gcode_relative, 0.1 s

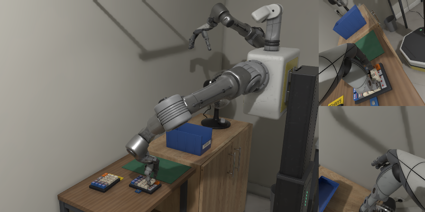R 535 -255 1382, 0 0 -100, 100 -6 0, 104, tips 9 -10 133, 25 112 135, 7 113 135, -11 113 131. L 430 384 855, 2 0 -100, -10 100 0, 18, tips 15 -27 134, 16 -74 135, 7 -48 72, -10 -45 65. Base. Camera -365 1536 1647, 52 -80 -30, -83 -55 1

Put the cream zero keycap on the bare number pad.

T2 G91 G1 X-0.9 Y3.0 Z-1.5 A0.1 B0.3 C-0.9 S2.9
